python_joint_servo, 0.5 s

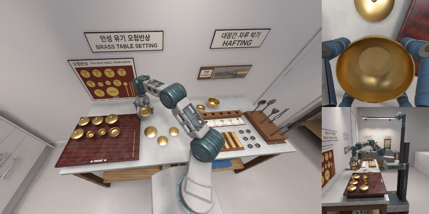R joints 25 -63 49 61 1 70 -25, 612 236 137, 1 -1 -100, 48 88 0, 117, tips 0 -69 158, 69 0 158, 0 67 158, -67 0 158. Torso joints 589. Base. Camera 20 156 781, 69 -6 -72, -9 -100 0
arm.servo_j([0.434, -1.092, 0.862, 1.062, 0.023, 1.216, -0.429])
arm.gripper.move(0.117)
arm.move_thumb(0.000, -0.069, 0.158)
arm.move_index(0.069, 0.000, 0.158)
arm.move_middle(0.000, 0.067, 0.158)
arm.move_ring(-0.067, 0.000, 0.158)
torso.move(0.589)
base.move(0.000, 0.000, 0.000)

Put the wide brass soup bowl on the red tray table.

arm.servo_j([0.318, -1.210, 0.792, 1.122, 0.012, 1.231, -0.242])
arm.gripper.move(0.102)
arm.move_thumb(0.000, -0.055, 0.158)
arm.move_index(0.044, 0.000, 0.157)
arm.move_middle(0.001, 0.044, 0.157)
arm.move_ring(-0.045, 0.000, 0.157)
torso.move(0.588)
